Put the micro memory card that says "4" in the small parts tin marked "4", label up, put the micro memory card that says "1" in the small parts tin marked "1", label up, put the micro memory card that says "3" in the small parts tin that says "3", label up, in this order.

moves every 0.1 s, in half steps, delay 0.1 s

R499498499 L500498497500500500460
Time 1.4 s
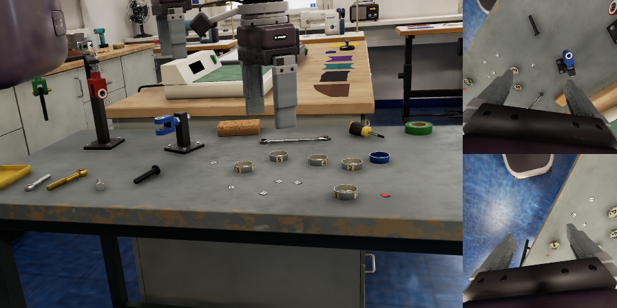C518 R510540415500600499465501594094e486426383 L468522493500600499465501594094e446407463

L500504497500500500460
L504512499501500499460
L511528497501502499462
L521546499501502496500
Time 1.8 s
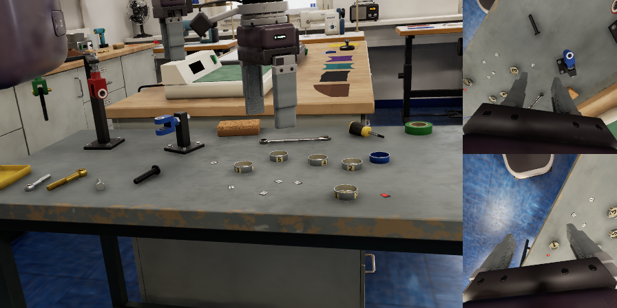C518 R510540415500600499465501594094e486426383 L469524494500600499465501594030e446408463

L530564499501504496500
L535580499501504496500
L540590498501504496500
L540590498503502494500
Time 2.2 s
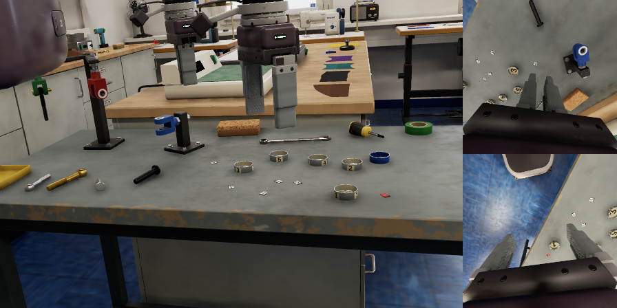C518 R510540415500600499465501594094e486426383 L476539494502600499467501594017e453418469

L537590498504502496500
R499498496 L537592498504504496500
L530592499503504494500
L520594497503504494500
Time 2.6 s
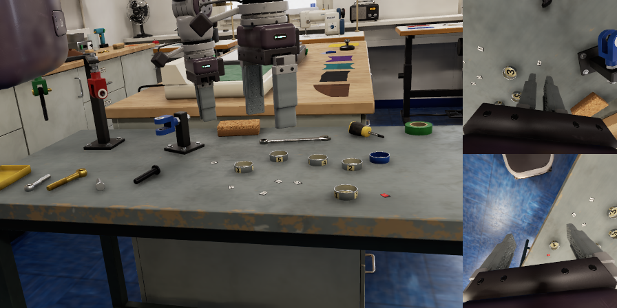C518 R510540415500600499465501594094e486426383 L484559494504600501470500595017e462435473

L511588497503502494500
L506574497503502494500
L500552497503502494500
L499532499
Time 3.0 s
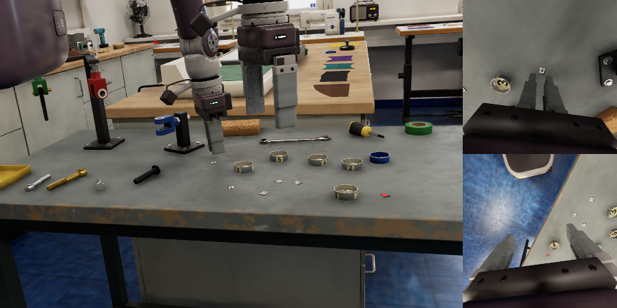C518 R510540415500600499465501594094e486426383 L486575494506600501471501596017e466452475

L499516499
L499504499501502499500
hold
hold
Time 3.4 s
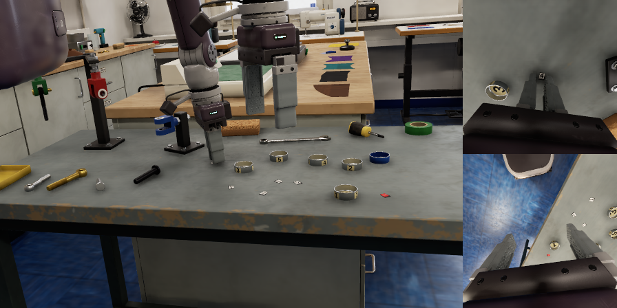C518 R510540415500600499465501594094e486426383 L486580494508600502472500596017e465457476

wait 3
L500496497
hold
L499496496
hold
hold
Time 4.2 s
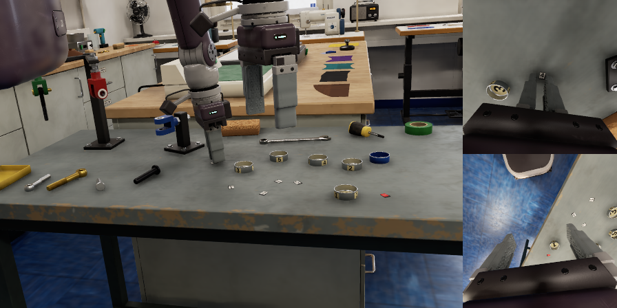C518 R510540415500600499465501594094e486426383 L486579494508600502472500596017e465457475

L499498499
L499500501500498500500
L500500503500496500500
L499502501
L499502499
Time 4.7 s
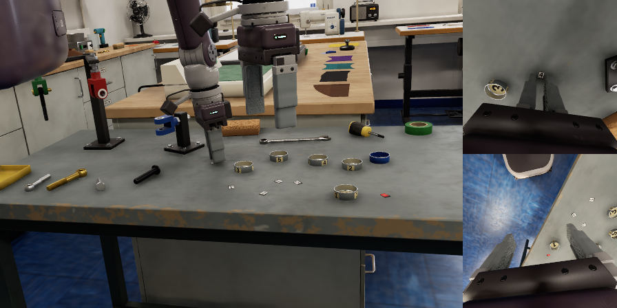C518 R510540415500600499465501594094e486426383 L486580494508600502471500596017e465457476

L499504499
L500504497
L499504496
L499498499
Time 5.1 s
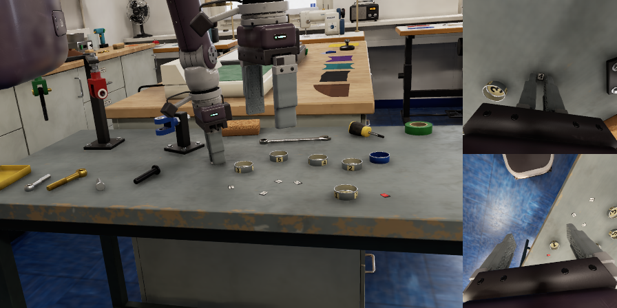C518 R510540415500600499465501594094e486426383 L486581494508600502471500596017e465458476

hold
hold
hold
L500498497
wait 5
L499498499501500499483
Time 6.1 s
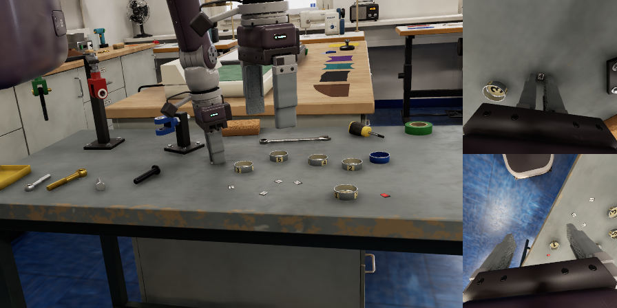C518 R510540415500600499465501594094e486426383 L486581494508600502471500596017e465458476

hold
hold
hold
hold
L500500497
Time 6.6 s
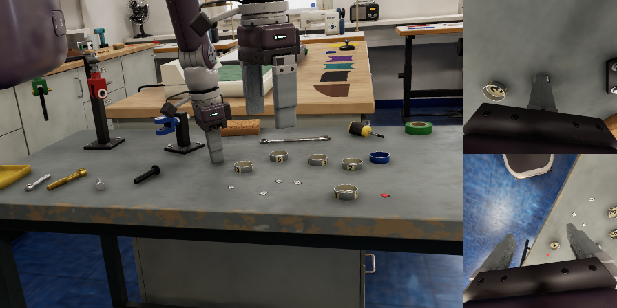C518 R510540415500600499465501594094e486426383 L486581495509600503471500596000e465458476

hold
hold
L499494499
L499490499
L500488497
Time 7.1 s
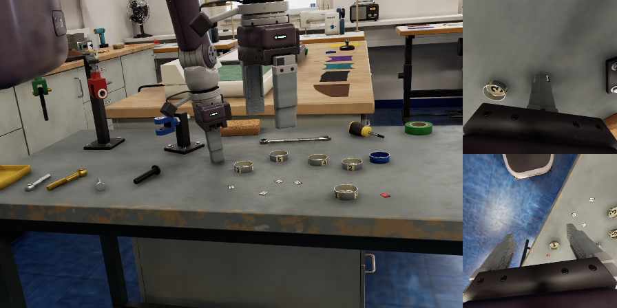C518 R510540415500600499465501594094e486426383 L486580495509600503471500596000e465458476

L499490496500500500524
hold
L499496499
hold
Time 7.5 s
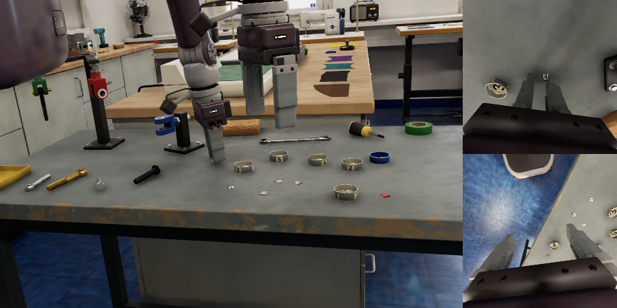C518 R510540415500600499465501594094e486426383 L486579494509600503471500596024e465456476

hold
hold
L499498499500492500500
L499498501500486500500
L497498506500478500500
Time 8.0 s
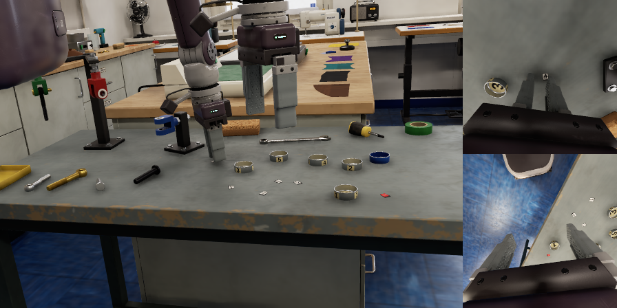C518 R510540415500600499465501594094e486426383 L486579495508600503467500594024e465456476

L497500511500472500500
L496500510499470499500
L497500508499472499500
L499498504500476500500
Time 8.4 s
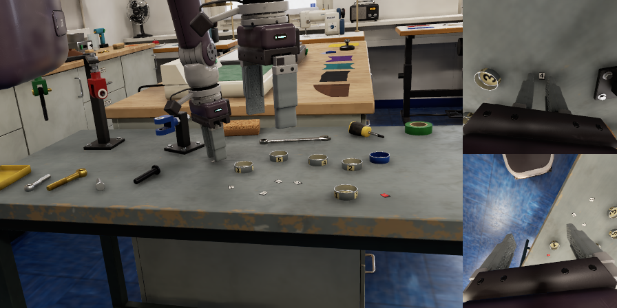C518 R510540415500600499465501594094e486426383 L486579497508600504452501588024e465457477

L499498501500482500500
L500498500501490499500
L497500497500496500500
hold
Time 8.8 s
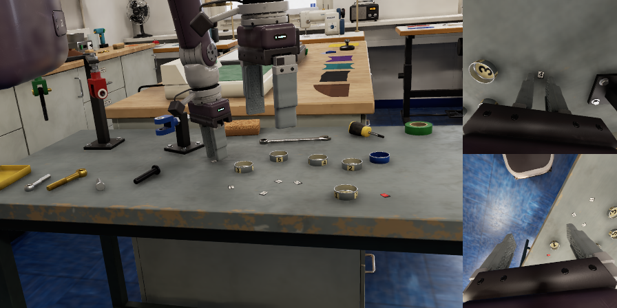C518 R510540415500600499465501594094e486426383 L486580498508600505440501580024e466457478

hold
L500498497500500500493
hold
hold
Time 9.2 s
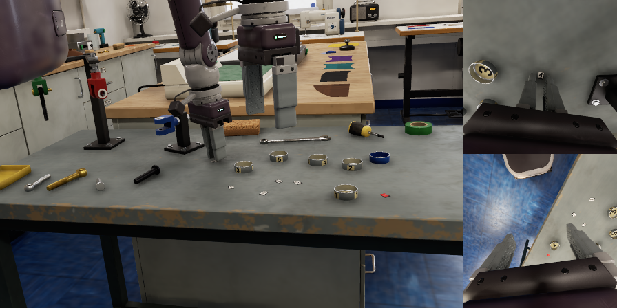C518 R510540415500600499465501594094e486426383 L486580498507600504440501580017e466457478

L499498499
L499500499
L499502499
L499502499
L499502499
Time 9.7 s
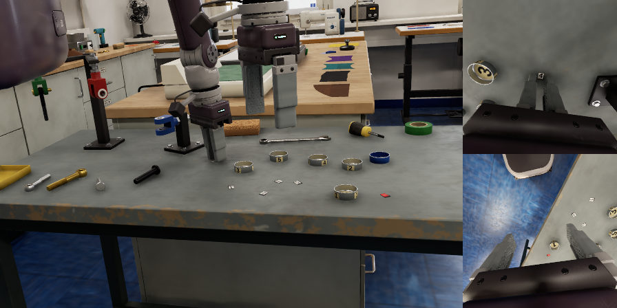C518 R510540415500600499465501594094e486426383 L486580498507600504440501580017e466458478

L499504499
L499504499
L499498499
hold
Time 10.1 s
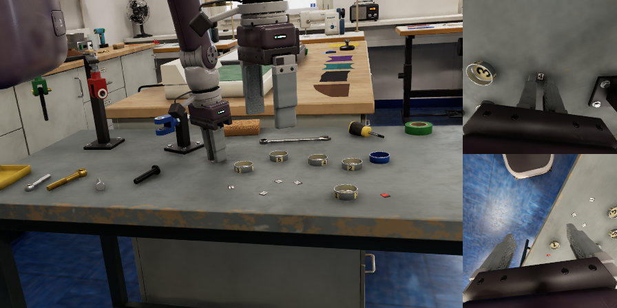C518 R510540415500600499465501594094e486426383 L486581498507600504440501580017e466458478

hold
L500498497
hold
hold
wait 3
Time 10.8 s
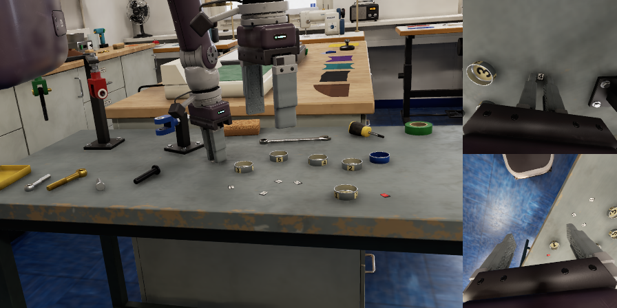C518 R510540415500600499465501594094e486426383 L486581498507600504440501580017e466458478

L499498499501500499483
hold
hold
hold
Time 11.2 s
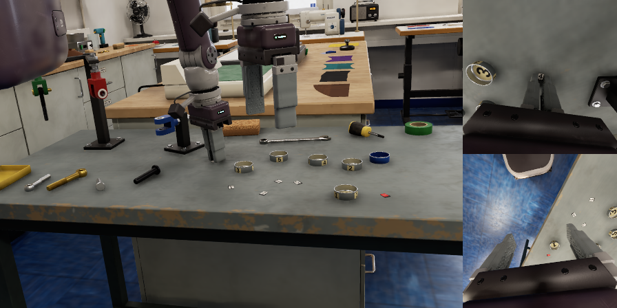C518 R510540415500600499465501594094e486426383 L486581498508600505440501580010e466458478

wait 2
L500500497501500496500
L500500497504500493500
L499498499510500487500
L497498500514500483500
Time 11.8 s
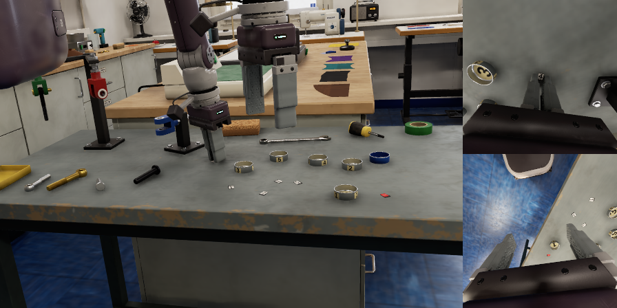C518 R510540415500600499465501594094e486426383 L486581498511599507440501580010e465458477

L494498497517500480500
Re501500501 L496498496517500478500e425540423
L497498494516500479500
L497498494512500483500e454526453
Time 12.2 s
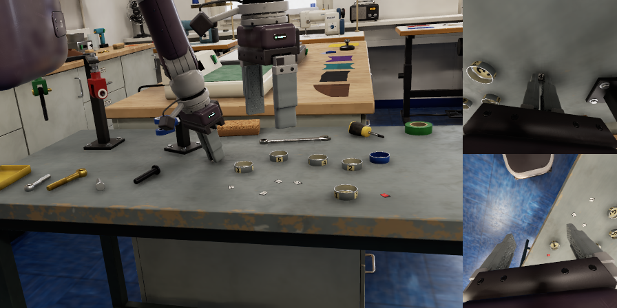C518 R510540415500600499465501594094e487426383 L486580498526595518440501580010e452463464

L497496497507500490500
L497492497
L501480496501504499500e499486499
L507470496501506499500
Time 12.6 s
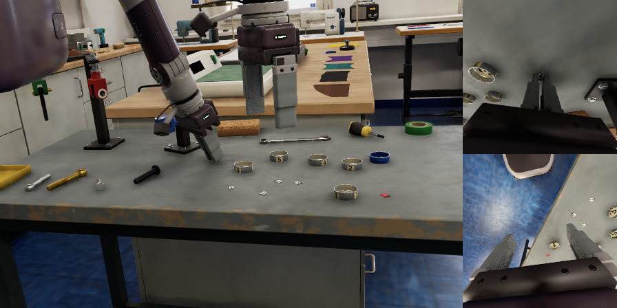C518 R510540415500600499465501594094e487426383 L485579498531592522440501580010e445467457

L521468493501512499500
L538474485500516500500
Re499500499 L560480481500518500500e545480512
L577490475500518500500
